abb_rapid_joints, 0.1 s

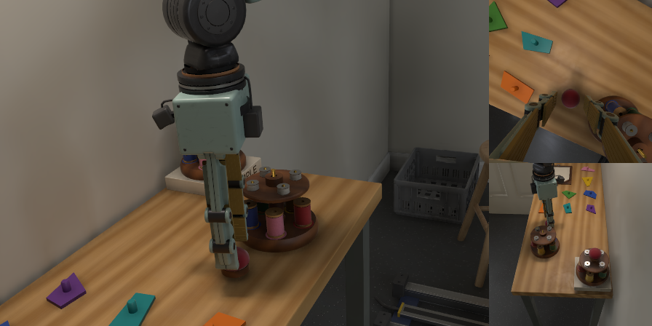R joints 34 71 52 0 57 -143, 902 -580 60, 0 0 -100, -95 -33 0, 65. Torso joints 160. Camera 1490 -179 487, -78 -48 -39, -49 87 -9
MoveAbsJ [33.6,71.1,51.8,-0.2,57.2,-142.5], vmax, fine, tool0;
g_MoveTo 65.4;
Set_torso [159.8];

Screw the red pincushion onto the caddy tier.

MoveAbsJ [33.6,72.0,51.7,-0.2,56.3,-142.5], vmax, fine, tool0;
